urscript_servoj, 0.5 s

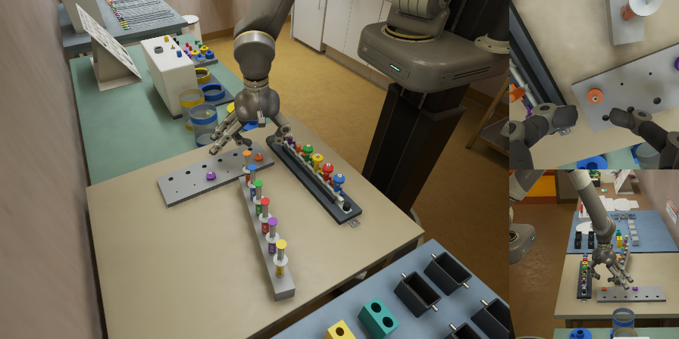R joints -19 36 -16 119 13 32 -5, 517 39 75, -1 0 -100, 96 -29 -1, 37, tips 0 -32 158, 30 124 157, 0 29 160, -30 124 157. Torso joints 871. Base. Camera 727 634 599, -22 -68 -70, -94 34 -4
servoj([-0.3258, 0.6353, -0.2787, 2.0805, 0.2264, 0.5560, -0.0815])
rq_move(192)
set_thumb([0.000, -0.032, 0.158])
set_index([0.030, 0.124, 0.157])
set_middle([0.000, 0.029, 0.160])
set_ring([-0.030, 0.124, 0.157])
set_torso([0.871])
set_base([0.000, 0.000, 0.0000])

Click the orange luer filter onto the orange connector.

servoj([-0.2968, 0.6971, -0.2450, 2.0699, 0.2682, 0.4816, -0.0869])
set_thumb([0.000, -0.031, 0.158])
set_index([0.030, 0.124, 0.158])
set_middle([0.000, 0.028, 0.159])
set_ring([-0.030, 0.124, 0.158])
set_base([0.000, 0.000, -0.0002])
